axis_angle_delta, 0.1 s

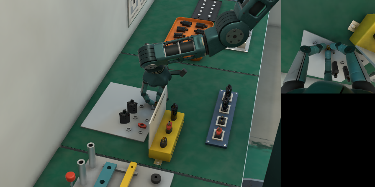R 298 336 26, 0 0 -100, -64 77 0, 14, tips 0 -15 152, 13 8 152, -13 8 152. Base. Camera -737 895 979, 71 -34 -62, -43 -90 0

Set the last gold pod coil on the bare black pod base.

position: 0.0 0.0 0.0; gripper: 0.5; thumb: 0.0 0.5 0.0; index: -0.4 -0.2 0.0; middle: 0.4 -0.2 0.0
base: 0.0 0.0 0.0
